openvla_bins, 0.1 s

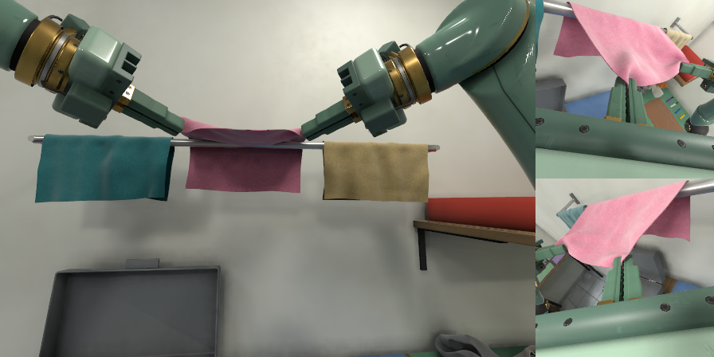R 69 -76 353, -76 34 55, 65 35 68, 2. L -139 -79 327, 64 34 69, 77 -33 -55, 2. Base. Head -6 -6. Camera 381, 0 -100 10

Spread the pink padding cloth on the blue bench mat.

129 122 123 126 128 128 0 129 122 122 126 128 127 0 128 128 128 128 128
